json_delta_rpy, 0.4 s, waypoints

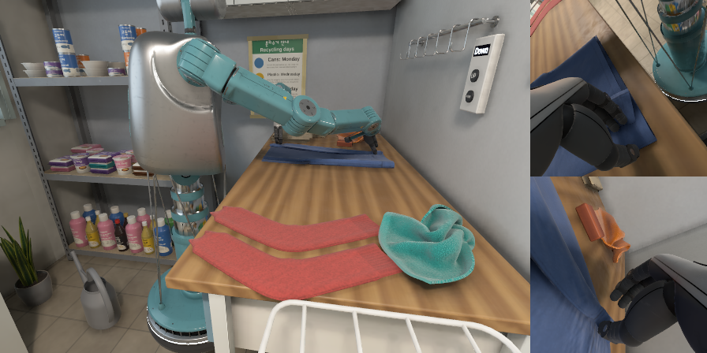R 738 -161 871, 50 5 -86, 47 82 32, 31, tips 15 24 124, 21 70 125, 4 70 125. L 445 148 869, 10 22 -97, 40 89 24, 31, tips 15 -24 124, 21 -70 125, 4 -70 125. Base. Camera -35 -1021 1163, 31 88 -36, 94 -34 -2

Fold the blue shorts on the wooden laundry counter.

{"right": {"position": {"x": 14.7, "y": 31.7, "z": 0.6}, "rotation": {"roll": 0.4, "pitch": -1.2, "yaw": 0.6}, "thumb": {"thumb_x": 0.2, "thumb_y": 1.2, "thumb_z": 0.0}, "index": {"index_x": 0.1, "index_y": 0.2, "index_z": -0.2}, "middle": {"middle_x": 0.0, "middle_y": -0.2, "middle_z": -0.1}}, "left": {"position": {"x": 22.1, "y": 37.3, "z": 2.2}, "rotation": {"roll": 0.9, "pitch": -0.7, "yaw": 0.0}, "thumb": {"thumb_x": -0.1, "thumb_y": 0.1, "thumb_z": 0.0}, "index": {"index_x": 0.1, "index_y": -0.1, "index_z": 0.1}, "middle": {"middle_x": 0.0, "middle_y": 0.1, "middle_z": 0.0}}, "base": {"forward": -0.1, "left": -0.2, "turn_left": 0.0}}
